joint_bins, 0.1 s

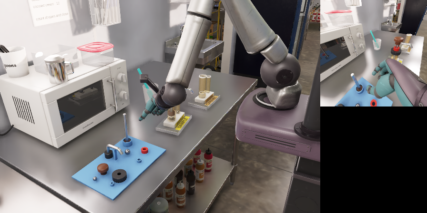R joints -22 39 17 121 -95 58 -155, 498 137 158, 61 17 -78, 27 -96 1, 20, tips 15 22 125, 15 71 125, 6 43 74, -10 40 66, -22 39 59. Torso joints 811. Base. Camera -24 889 660, 45 -76 -46, -87 -50 -3

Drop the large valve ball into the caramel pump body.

128 136 126 125 112 122 128 53 128 128 128 128 128 128 128 128 128 128 128 128 128 128 128 128 128 128 128
